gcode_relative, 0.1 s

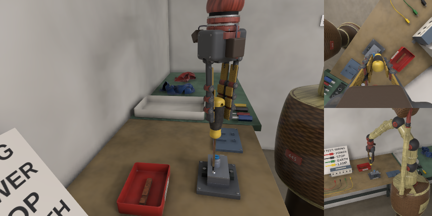R 524 53 228, 0 0 -100, 96 27 0, 31. Camera 753 448 412, -22 -91 -36, -97 25 -4

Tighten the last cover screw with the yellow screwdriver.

G91 G1 X-0.2 Y-0.1 Z-2.8 A0.0 B0.0 C0.0 S0.9
